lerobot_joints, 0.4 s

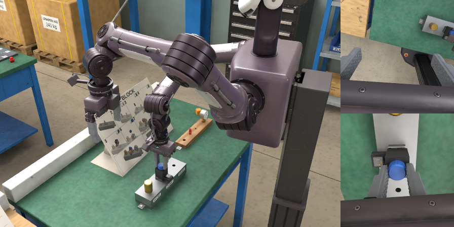R joints 81 -1 -107 84 -73 -7 92, 391 71 120, 0 -1 -100, 99 -11 0, 27. L joints -11 139 21 107 -76 46 128, 428 342 469, 0 0 -100, 0 -100 0, 110. Torso joints 841. Base. Camera -109 1040 1064, 36 -76 -54, -91 -41 -2
{"right_j1.pos": 81.3, "right_j2.pos": -1.0, "right_j3.pos": -106.6, "right_j4.pos": 84.3, "right_j5.pos": -73.0, "right_j6.pos": -7.2, "right_j7.pos": 92.0, "right_grip.pos": 25, "left_j1.pos": -11.1, "left_j2.pos": 138.8, "left_j3.pos": 21.3, "left_j4.pos": 107.4, "left_j5.pos": -76.0, "left_j6.pos": 46.1, "left_j7.pos": 127.9, "left_grip.pos": 100, "t1.pos": 841.4, "forward.pos": 0.0, "left.pos": 0.0, "turn_left.pos": 0.0}

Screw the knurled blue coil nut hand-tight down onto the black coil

{"right_j1.pos": 81.8, "right_j2.pos": -1.0, "right_j3.pos": -107.2, "right_j4.pos": 84.7, "right_j5.pos": -72.4, "right_j6.pos": -6.9, "right_j7.pos": 129.1, "right_grip.pos": 14, "left_j1.pos": -11.0, "left_j2.pos": 138.8, "left_j3.pos": 21.3, "left_j4.pos": 107.4, "left_j5.pos": -76.0, "left_j6.pos": 46.1, "left_j7.pos": 127.9, "left_grip.pos": 100, "t1.pos": 841.5, "forward.pos": 0.0, "left.pos": 0.1, "turn_left.pos": 0.0}
